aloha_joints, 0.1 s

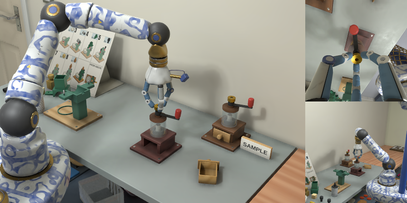R joints -8 45 -80 98 46 77 131, 388 -318 1035, 0 -2 -100, -85 52 -1, 26, tips 0 -19 146, 19 11 147, -19 12 148. Torso joints 539. Base. Camera -769 -728 1708, 82 31 -47, 35 -94 0
[-0.141, 0.792, -1.394, 1.702, 0.798, 1.336, 2.294, 0.18, 0.000, -0.019, 0.146, 0.019, 0.011, 0.147, -0.019, 0.012, 0.148, 0.539, 0.000, 0.000, 0.000]

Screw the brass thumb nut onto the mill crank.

[-0.115, 0.728, -1.320, 1.701, 0.728, 1.295, 1.920, 0.22, 0.000, -0.022, 0.146, 0.022, 0.013, 0.147, -0.020, 0.014, 0.147, 0.539, 0.000, 0.000, 0.000]
